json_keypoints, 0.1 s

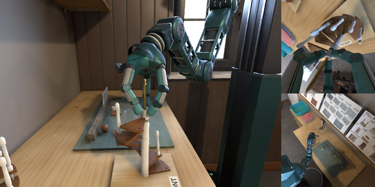R 452 433 197, 6 51 -86, -91 -33 -25, 15, tips 0 -16 152, 14 8 151, -13 8 153. Base. Camera 473 779 337, -3 -96 -28, -100 3 -1
{"arm": {"points": [445.4, 372.9, 299.9, 468.4, 439.2, 201.1, 436.5, 427.8, 192.2], "thumb": [0.0, -15.7, 152.3], "index": [14.5, 8.3, 151.4], "middle": [-13.1, 7.5, 152.9]}, "base": [0.0, 0.0, 0.000]}

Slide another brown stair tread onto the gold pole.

{"arm": {"points": [445.3, 373.5, 292.6, 461.8, 437.9, 192.1, 443.6, 431.4, 187.0], "thumb": [0.0, -13.2, 151.1], "index": [10.5, 5.4, 149.6], "middle": [-7.9, 6.4, 150.8]}}
